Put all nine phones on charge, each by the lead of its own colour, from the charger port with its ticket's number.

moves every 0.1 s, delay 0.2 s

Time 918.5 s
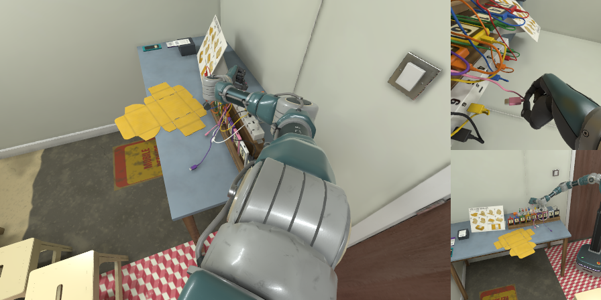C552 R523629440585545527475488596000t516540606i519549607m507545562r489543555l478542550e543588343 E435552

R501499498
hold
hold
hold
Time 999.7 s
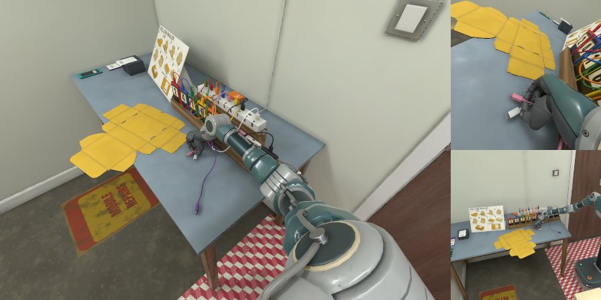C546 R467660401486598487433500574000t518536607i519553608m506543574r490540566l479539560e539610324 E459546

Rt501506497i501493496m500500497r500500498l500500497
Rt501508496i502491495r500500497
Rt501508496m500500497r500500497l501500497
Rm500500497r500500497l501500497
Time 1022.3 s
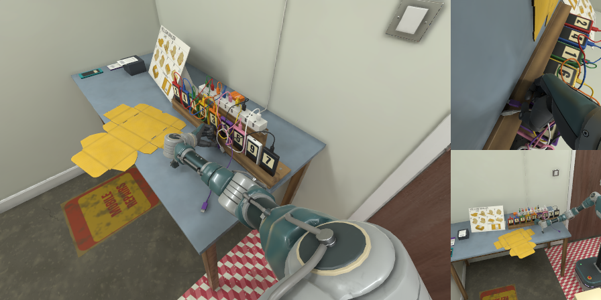C546 R493650410590539519475509596000t517534606i519556605m507543574r490540566l479539560e514613319 E459546

Ri496514507
Ri496515506
hold
Ri496515505
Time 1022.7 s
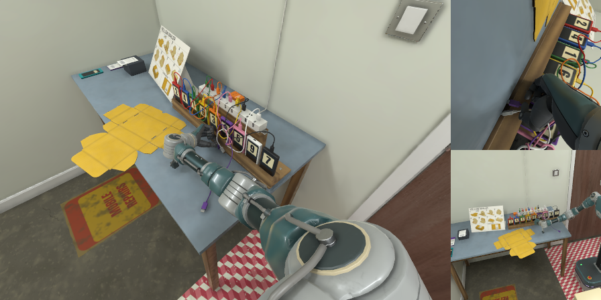C546 R493650410590539519475509596001t517534606i519557607m507544575r490540566l479539560e514613320 E459546

R510498505t500497500i496519505
R504498504
R499498503i496520505
R495498503i496520504
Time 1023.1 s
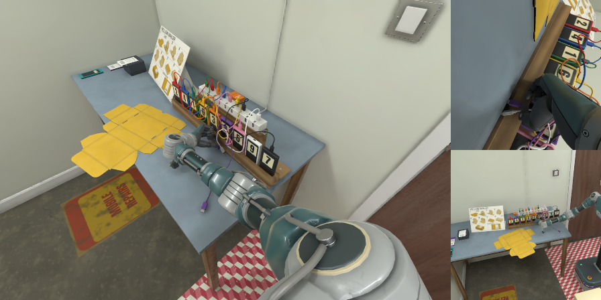C546 R493650410590539519475509596003t517532606i518558608m507544575r490540566l479539560e513613320 E459546

R496498503
R500498502i497512502
Ri498507501
Ri498504501
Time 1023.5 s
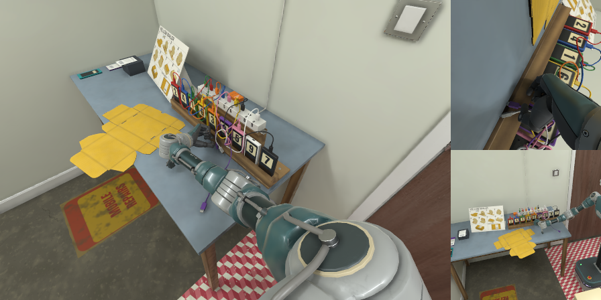C546 R489650410590539518477509597011t517531606i516571611m507544575r490540566l479539560e509611319 E459546

Ri499502500
Ri499500500
Ri499499500
Ri500498499
Ri500497499
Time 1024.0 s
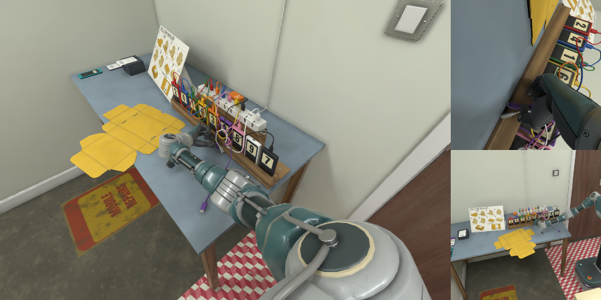C546 R490650410590539518477509597011t517531606i517570610m507544575r490540566l479539560e508611319 E459546

Ri500496499
Ri500496499
Ri500496499
R501498498500500500500t500499500
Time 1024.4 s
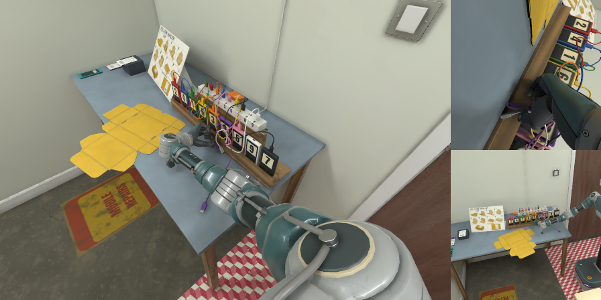C546 R490650410591539518477509597009t517531606i517566609m507544575r490540566l479539560e508611319 E459546

R497498494500496502500i500499499
R492498489499491504500t501502499i501496498m500500498r500500499l500500499
R490497485499485506500t501506498i501493497m500500497r500500497l500500497e533518491
R491496484499481507500t500501501i500499501m499500500r499500500l500500501
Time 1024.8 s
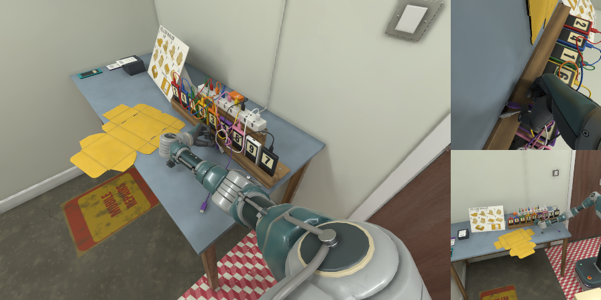C546 R489649409589540521474509596008t517530606i518563608m507544574r490540566l479539560e512614317 E459546

R494497485499482506500t500500501i500501501r500500501l500500501
R495498489499486505500t500503499i500498499m500500499r500500499l500501500
R496499494499492503500t499500500i500501500m500500501r500500501l501500500
R498499497500497501500r500500501l500500501
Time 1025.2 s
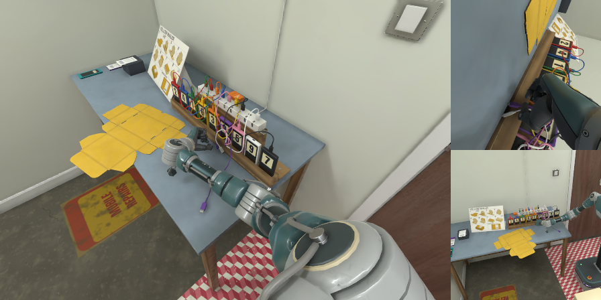C546 R485649404578548541450507586004t518533606i518560607m506544574r490540566l479539559e527620314 E459546

R500499499t500498501
hold
hold
hold
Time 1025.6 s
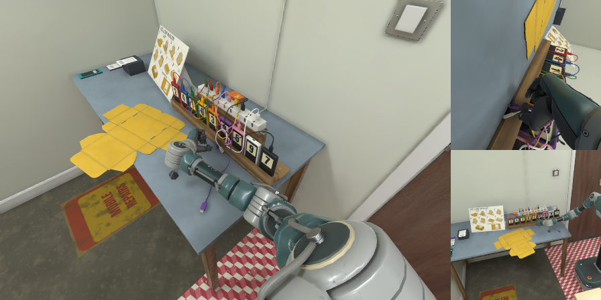C546 R484649403575550544446507584004t518533606i518561607m506544574r490540566l478539560e528620314 E459546

R506501502500500497500
R512502506500501494500
R517503510499501493500
R518502510499501494500
R516501508
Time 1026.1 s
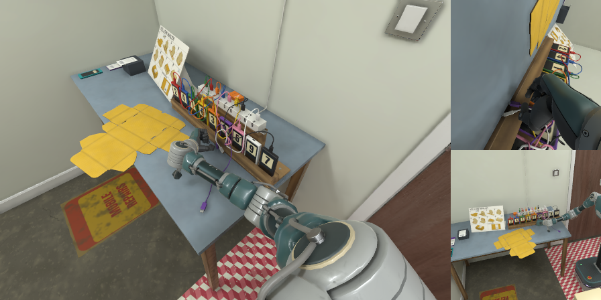C546 R489650406578545543447511584004t518533606i518561607m506544574r490540566l478539560e529620315 E459546

R512500506
hold
R502499500
hold
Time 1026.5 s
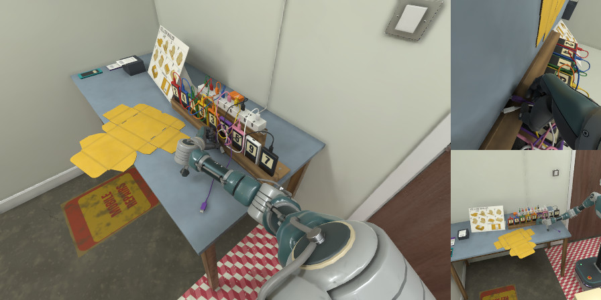C546 R494650409580543543448513585004t518533606i518561607m506544574r490540566l478539560e531619316 E459546

hold
hold
R501499499t500502500i500498500
Rt500505500i500496500
hold
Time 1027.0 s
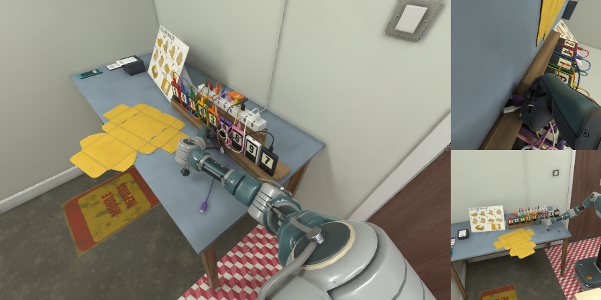C546 R494650409580543543448513585004t518533606i518561607m506544574r490540566l478539560e531619316 E459546

Ri500496500
Ri501496500
Ri501496500
Rt499497500i500498500
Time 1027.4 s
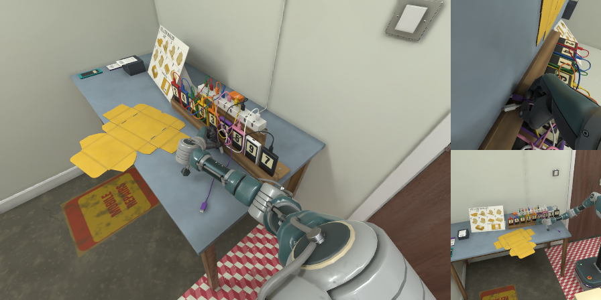C546 R494650409580543543448513585000t518538606i519557608m506543574r490540566l478539560e531619316 E459546

Rt500501499i500497499m500500499r500500499l501500499
Rt500504498i500496498m500500497r500500497l501500497
hold
Rm500500497r500500497l501500497
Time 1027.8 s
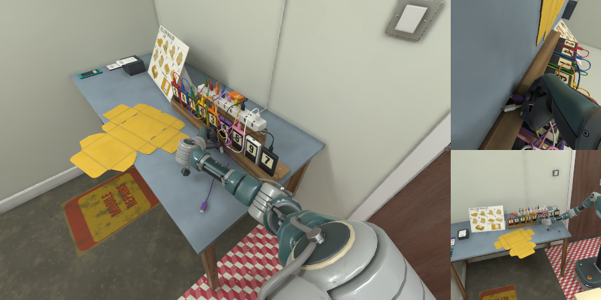C546 R494650409580543543448513585000t517537606i519554608m506543574r490540566l479539559e531619316 E459546

Rm500500497r500500497l500500497
Ri501496498m500500497r500500497
Rm500500497r500500497l500500498
Rt501504498m500500497r500500497l501501498
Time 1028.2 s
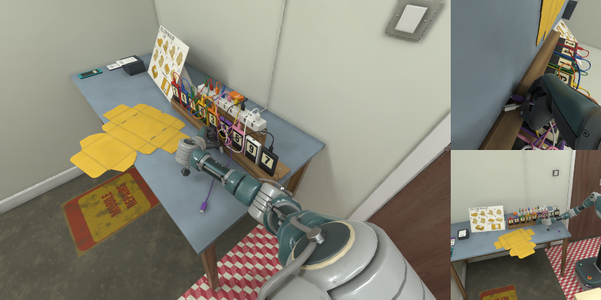C546 R494650409580543543448513585000t518538606i519554607m506544570r490540561l479539555e531619316 E459546

Rm500500497l501501498
R499496498m500500497r500501498l500501498
R498493497t500505498m500500497
R496490496i500495498m500501498l500501499
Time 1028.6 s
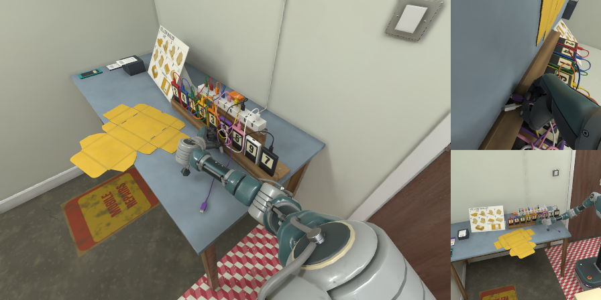C546 R494650409580543543448513585000t518538606i519553607m506544566r491540558l479540553e531619316 E459546

R495488496r499501499l500501499
R494486496m500501499
R494485495t501506497i501495497r500501499
R496490496r500502499
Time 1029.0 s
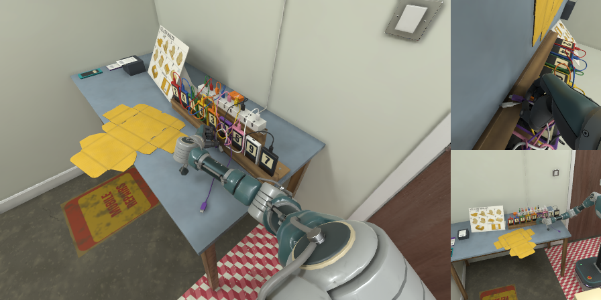C546 R492646408580543543448513585000t518538606i519553608m506545563r490541557l478541551e531618316 E459546

hold
Rt500504498i501496498
Rm500500501
Rr500500501
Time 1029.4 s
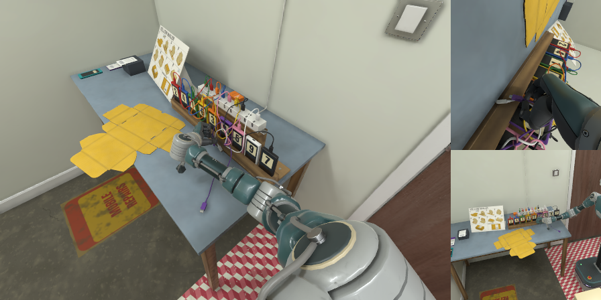C546 R491643407580543543448513585000t518538606i519553607m506545563r490543556l478542551e531618316 E459546

Rl500500501
R499496498500499500500m500500501
R498488497501495500500
R497479496502491501500
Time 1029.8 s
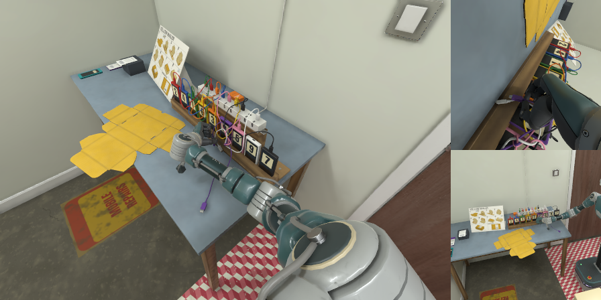C546 R491643407580543543448513585000t518538606i519553608m506545563r490543557l478542552e531618316 E459546

R496469495502487502500
R497461495502483503500
R500452498502478503500
R506450502502476504500t500505498e549478509
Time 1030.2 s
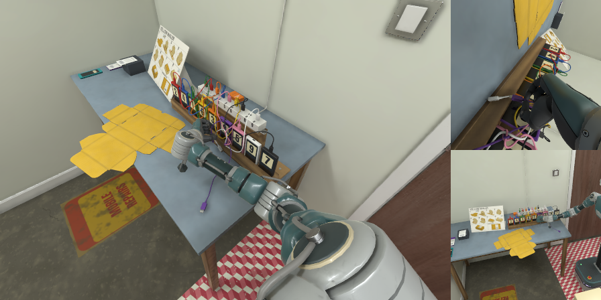C546 R489634407572543555436510576000t518538606i519553608m506545564r490543557l478542552e540617317 E459546

R511453506502476504500t501506497i501495497m500500499r500500499l500500499
R516462510502478504500t501507497i501494497
R519475513501482503500t501508496i501493496
R521485515501486503500i501492496
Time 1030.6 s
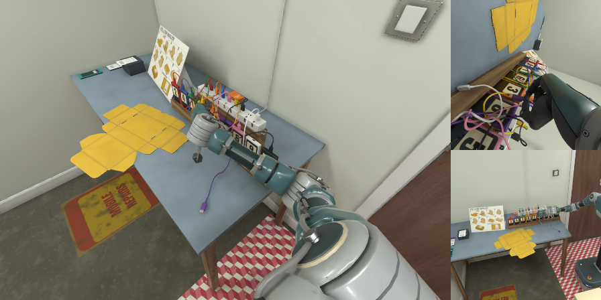C546 R490617409550545574416505554000t518538606i519553608m506545564r490543557l478542552e555610320 E459546

R519492514501490502500t501508496
R515495511501493502500t501507497i501494497m500500499
R508497505t500504498i500496498
Rm500500501
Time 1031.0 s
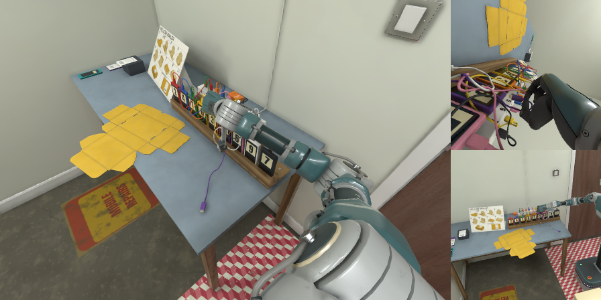C546 R498609416530545584406501534000t518538606i520553608m506545563r490543556l478542551e572598321 E459546

hold
Rr500500501l501500501
Ri501496498
hold
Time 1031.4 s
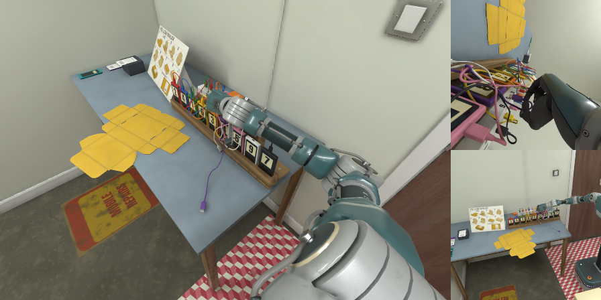C546 R499609417529545585405500532000t518538606i519553608m506545564r490543556l478542551e573597321 E459546

R500500499
R500501499
hold
hold
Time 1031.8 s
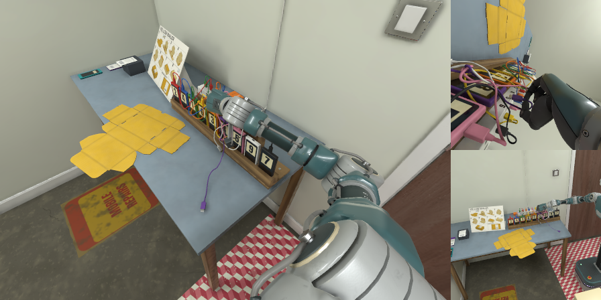C546 R499609417529545585405500532000t518538606i519553608m506545564r490543557l478542552e573597321 E459546

hold
R500500497503501501500
R500500497506503503500
R500502496509504506500
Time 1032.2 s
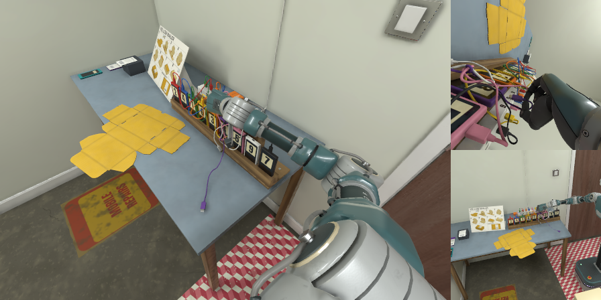C546 R499609417529544585405499533000t518538606i519553608m506545564r490543557l478542552e573598320 E459546

R500501496510504506500
R500502496509504505500
R500501496508504504500
R500503496
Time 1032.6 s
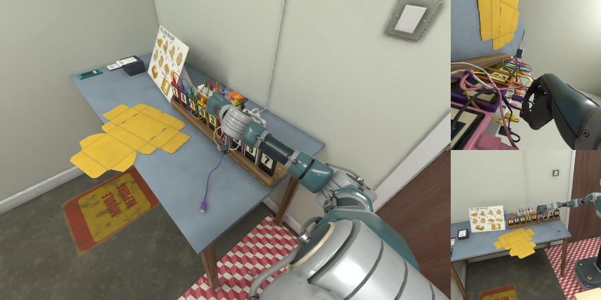C546 R499610416530536588408487537000t518538606i519553608m506545564r490543557l478542552e570608314 E459546

R501504496
R504502494
R506500491
R507499490
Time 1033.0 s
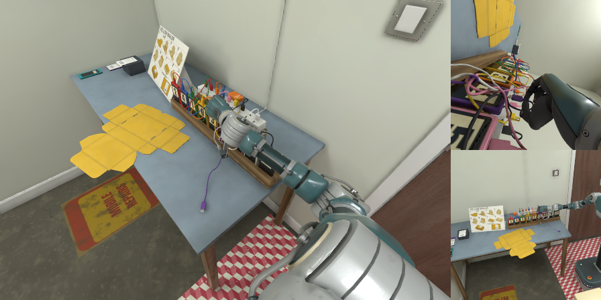C546 R500611415531533589409484538000t518538606i519553608m506545564r490543557l478542552e569611311 E459546

R507499491
R507500491
R506499492
R502499495
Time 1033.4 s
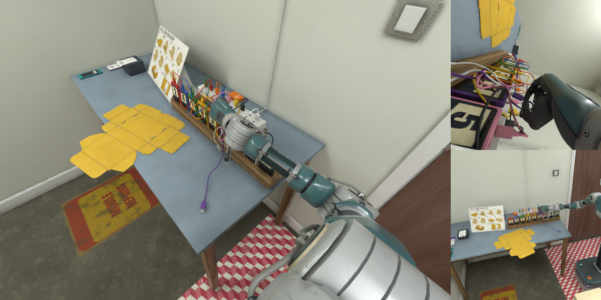C546 R502611412531533589409484538000t518538606i519553608m506545564r490543557l478542552e572611309 E459546

R498498500
R495498503
R495498504
R497498502
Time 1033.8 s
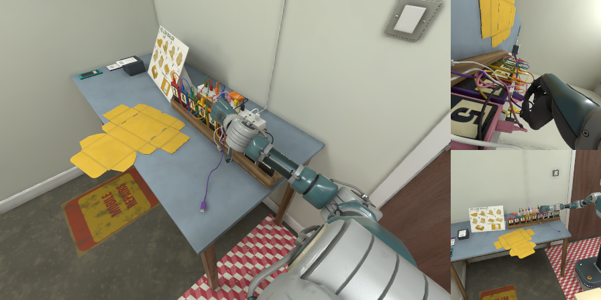C546 R503611411531533589409484538000t518538606i519553608m506545564r490543557l478542552e573611308 E459546

hold
hold
hold
R499499499
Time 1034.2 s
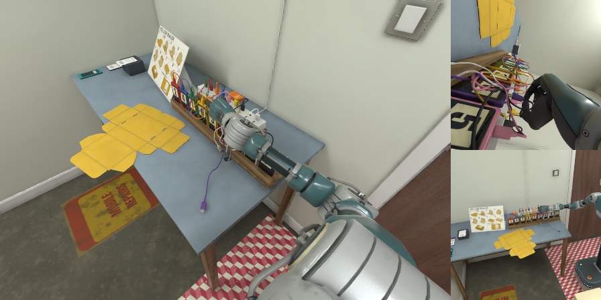C546 R502611412532533589409484538000t518538606i519553608m506545564r490543557l478542552e572611309 E459546

R498500500500500499500
R497500503500501497500
R497500503500502496500
R498501501
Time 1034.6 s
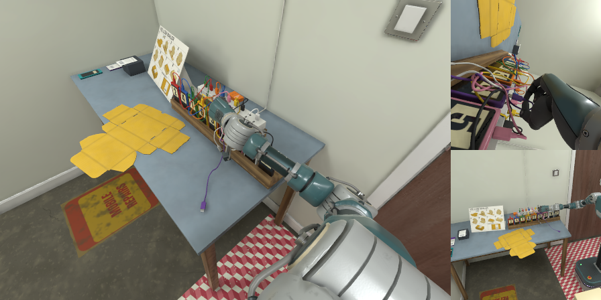C546 R501611413533532589409485539000t518538606i519553608m506545564r490543557l478542552e571611310 E459546

R500501498
R503501496
R503500495
hold
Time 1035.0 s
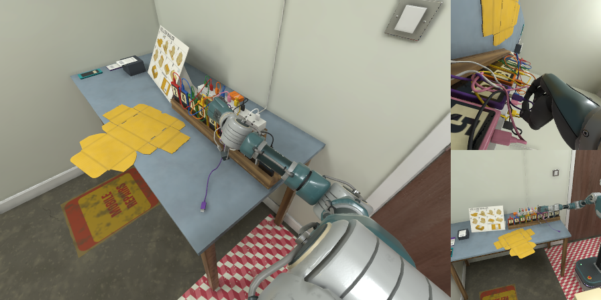C546 R501612413534532588409488540000t518538606i519553608m506545564r490543557l478542552e570611311 E459546

R500500498
R500502499
R500502499
hold
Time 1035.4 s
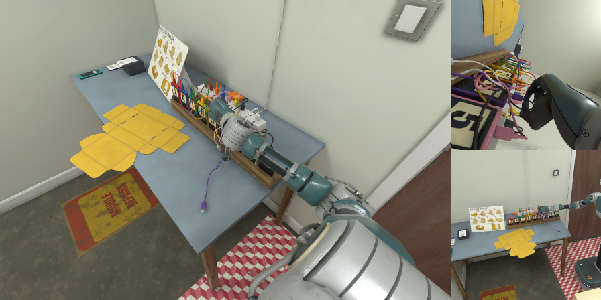C546 R502612413534531588409487540000t518538606i519553608m506545564r490543557l478542552e571611310 E459546

Rt501505498
Rt501506497i501494497r500500499l500500499
Rt501507497m500500499
R499500499499500499500t501508496i501492496
R499500499497501498500t501509495i501492495
R500499499497502498500
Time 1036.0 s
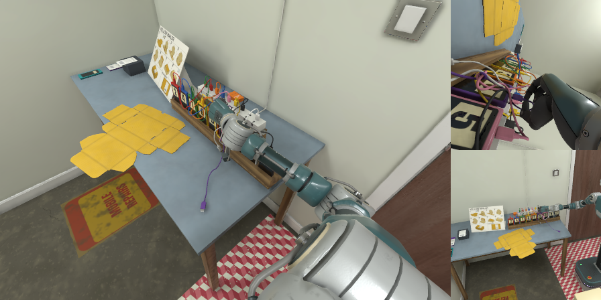C546 R502612413534532588409487540000t518538606i519553608m506545563r490543556l478542551e570611310 E459546

R500499498
hold
hold
R500501498
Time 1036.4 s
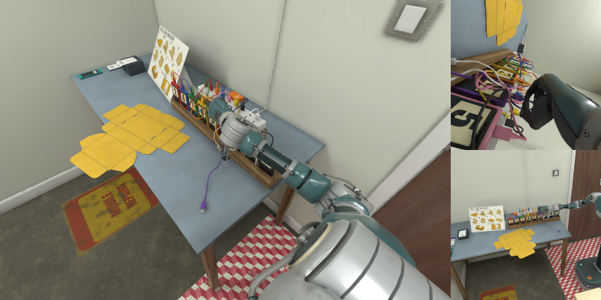C546 R502612413537534587410491542000t518539606i519553608m506545563r490543556l478542551e570610311 E459546

R500502498t501506497i501494497r499501499
R500503499t501505498i501495498
Rt501506497i501494497
R500502499i501493496
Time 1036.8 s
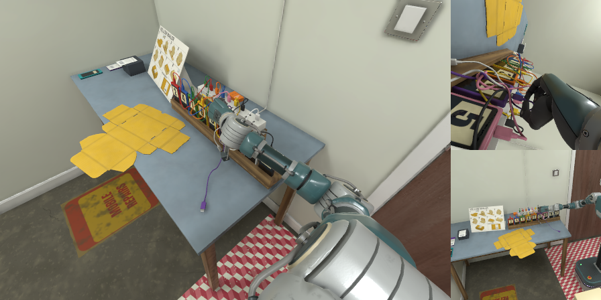C546 R502613413537534587410490542000t517539606i519553608m506545563r490543556l478542551e570611311 E459546

Rt501508496
Ri502492495
R500502499498500500500
R500501500494500501500
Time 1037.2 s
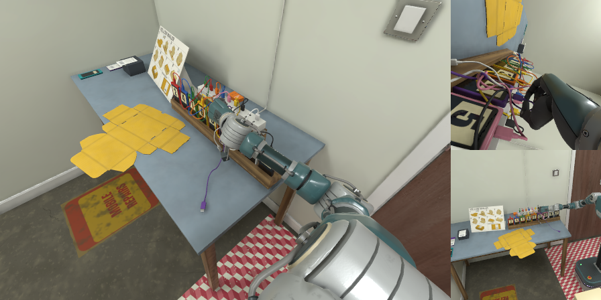C546 R502613413536534587410490542000t517539606i519553608m506545563r490543556l478542551e570611312 E459546

R501501501491500501500
R501501501489500501500
R501501500489499500500
R500501499490499500500
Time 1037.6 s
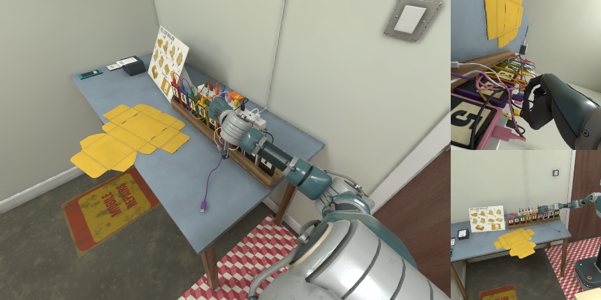C546 R502613413536542584410493542000t517539606i522553608m506545563r490543556l478542551e571606315 E459546

R500501499490499501500
R500501499489499501500
R501501498491500501500
hold
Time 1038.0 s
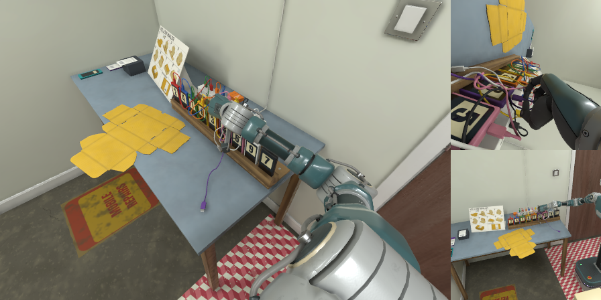C546 R502613413534554577409498542000t517539606i522553608m506545563r490543556l478542551e571601319 E459546

hold
hold
hold
R500502498500499499500
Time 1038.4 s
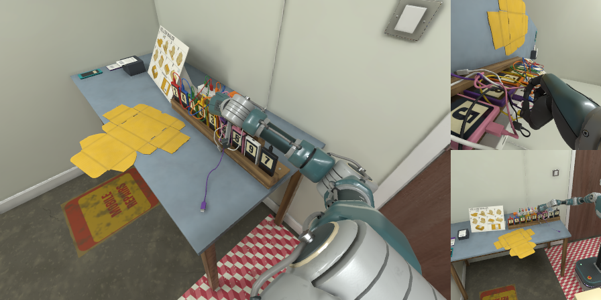C546 R502614413534559573409500542000t517539606i522553608m506545563r490543556l478542551e571600320 E459546

R500503498
R500503497
R500504497
R500504497
